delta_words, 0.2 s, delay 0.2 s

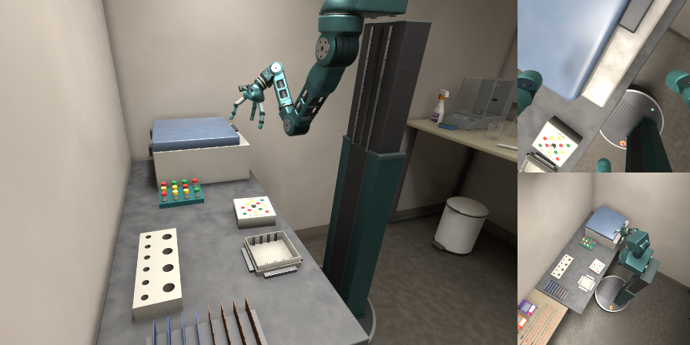R -41 324 1257, -24 97 -6, 93 25 29, 138, tips 0 -77 153, 67 39 153, -67 39 153. Base. Camera 610, 1 42 91, 100 -3 0

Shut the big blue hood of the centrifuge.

R right 55 up 80 near 62 tipnear 2 cw 2 tipleft 11 open 10t500493499i507504499m493504499 B500500500
